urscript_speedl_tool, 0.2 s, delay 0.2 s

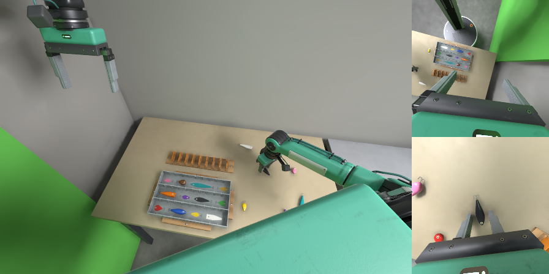R 283 789 454, 0 100 0, -85 -1 -53, 38. L -281 268 385, -5 96 -28, -100 -3 9, 110. Base. Head -19 50. Camera 1648, 0 77 63, 100 0 0

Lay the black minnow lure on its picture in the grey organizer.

speedl(in_tool([0.000, 0.000, 0.000, 0.00, 0.00, 0.00]), a=5) # right
rq_move(166) # right
speedl(in_tool([0.000, 0.000, 0.000, 0.00, 0.00, 0.00]), a=5) # left
rq_move(0) # left
set_base([0.000, 0.000, 0.00])
set_head([0.00, 0.00])
